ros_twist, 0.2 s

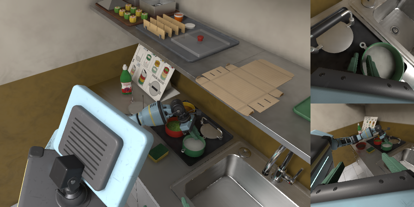R 360 -64 319, 2 95 -32, 100 -1 3, 110. L 669 413 49, 49 -32 -81, -55 -83 0, 24. Base. Camera 249 -407 1037, 17 74 -65, 98 -22 0

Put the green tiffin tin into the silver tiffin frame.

right_twist: {linear: {x: 0.000, y: 0.000, z: 0.000}, angular: {x: 0.00, y: 0.00, z: 0.00}}
right_gripper: {position: 0.110}
left_twist: {linear: {x: 0.000, y: 0.000, z: 0.000}, angular: {x: 0.00, y: 0.00, z: 0.00}}
left_gripper: {position: 0.000}
cmd_vel: {linear: {x: 0.000, y: 0.000}, angular: {z: 0.00}}
